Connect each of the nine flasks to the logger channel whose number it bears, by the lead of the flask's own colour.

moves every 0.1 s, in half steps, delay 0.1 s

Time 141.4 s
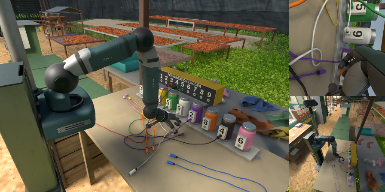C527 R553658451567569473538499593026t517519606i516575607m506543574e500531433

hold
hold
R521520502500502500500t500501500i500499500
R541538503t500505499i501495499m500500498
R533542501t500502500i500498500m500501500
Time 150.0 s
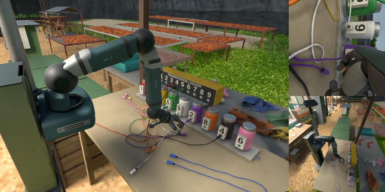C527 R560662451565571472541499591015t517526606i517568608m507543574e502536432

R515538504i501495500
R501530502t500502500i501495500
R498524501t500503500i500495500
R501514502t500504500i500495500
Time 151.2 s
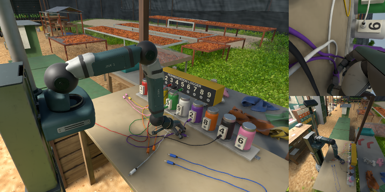C527 R562670452566569472540499592002t518534606i518558608m507543570e504544433

Ri505478485m500500497
hold
Rt502523486i505477484m500500497
Rm499497497
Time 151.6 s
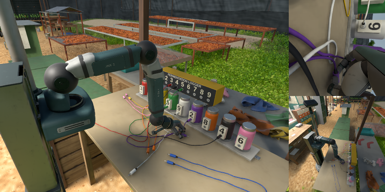C527 R562669452566569472540499592002t518534606i518558609m507543566e504544433

hold
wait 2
Rt503523485
hold
hold
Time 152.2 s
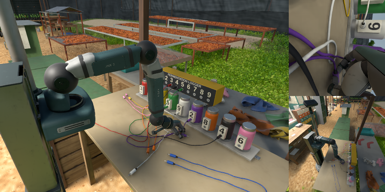C527 R562669452566569472540499592000t518534607i519558609m506540564e504544433

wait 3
R503488498
R502470499
R495448503497498500500
R484432509494494499500
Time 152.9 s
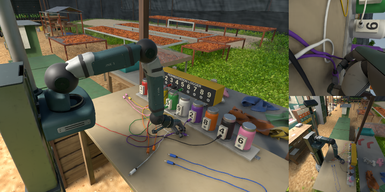C527 R562666452566569472540499592000t518534607i519557609m506540564e503540432

R476418517490488500500
R467406523487484502500
R461396525485482503500
R456394528482478503500
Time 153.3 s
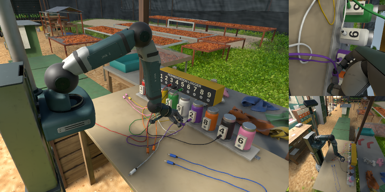C527 R556646456569567473530507595000t519534607i519557609m506540564e493517433

R446400538478472501500
R439412548474466501500
R430438560470458502500
R423464572464450501500
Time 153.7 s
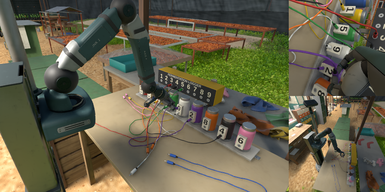C527 R544625465574563478508524597000t519534607i519557609m506540564e476499433

R423482579463446499500
R429492583464444498500
R440486592466444497500
R456472600469446498500
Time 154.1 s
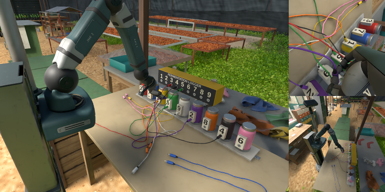C527 R528621482581558493471550582000t519534607i519557609m506540564e466495438

R476460601474454499500
R495458597479462498500
R510468586484472499500
R517484576487480499500
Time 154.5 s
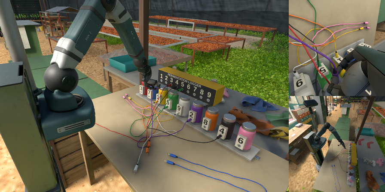C527 R525613504582557509449564558000t519534607i519557609m506540564e462495443

R524504559493488500500
R528520539
R523524523
R516518516
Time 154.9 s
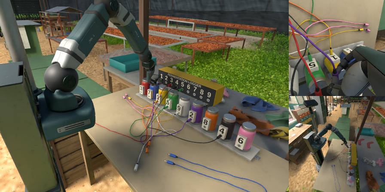C527 R530614515581557512445567550000t519534607i519557609m506540564e465501448

R507510507
hold
R500500500
hold
